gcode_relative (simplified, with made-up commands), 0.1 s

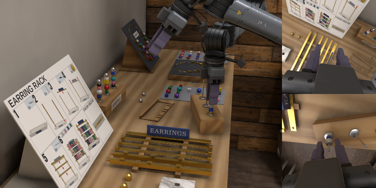R 237 151 114, 0 0 -100, 17 -98 0, 29. L 430 302 327, 57 8 -82, 14 -99 1, 40. Base. Camera 364 1515 655, 8 -93 -36, -100 -9 1

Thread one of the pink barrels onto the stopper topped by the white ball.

T1 G91 G1 X-1.5 Y-9.2 Z16.9 A0.1 B0.0 C5.2 S29.3
